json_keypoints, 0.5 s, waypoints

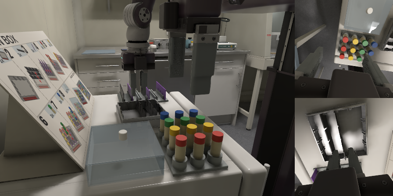R 490 18 84, 0 0 -100, 100 6 1, 22. L 449 300 196, 0 -1 -100, 0 -100 1, 94. Base. Camera 577 602 276, -18 -92 -34, -98 20 0
{"right": {"points": [489.3, 17.8, 203.8, 468.8, 16.9, 83.7, 511.1, 19.5, 83.9]}, "left": {"points": [449.6, 300.6, 315.7, 449.0, 243.0, 196.0, 449.1, 357.0, 195.5]}, "base": [0.0, 0.0, 0.000]}

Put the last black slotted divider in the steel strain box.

{"right": {"points": [532.7, -143.8, 204.1, 511.7, -144.1, 84.1, 554.0, -142.1, 84.2]}, "left": {"points": [449.9, 299.6, 315.9, 449.3, 242.2, 196.1, 449.4, 356.2, 195.7]}, "base": [-0.1, 0.1, 0.000]}
